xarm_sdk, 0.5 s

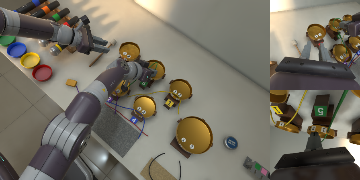R 764 -32 98, 74 -23 -63, -1 94 -35, 3. L 678 192 130, 71 -41 -57, -50 -87 1, 30. Camera 401 -199 749, 34 22 -91, 71 -69 10
right.set_servo_cartesian([764.4, -32.3, 97.6, -151.1, 43.6, -158.7])
right.set_gripper_position(25)
left.set_servo_cartesian([678.5, 191.6, 129.7, 179.3, -55.3, -29.4])
left.set_gripper_position(270)

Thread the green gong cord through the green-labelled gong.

right.set_servo_cartesian([778.1, -30.4, 100.3, -151.0, 43.7, -152.6])
right.set_gripper_position(0)
left.set_servo_cartesian([678.6, 191.7, 129.7, 179.4, -55.3, -29.5])
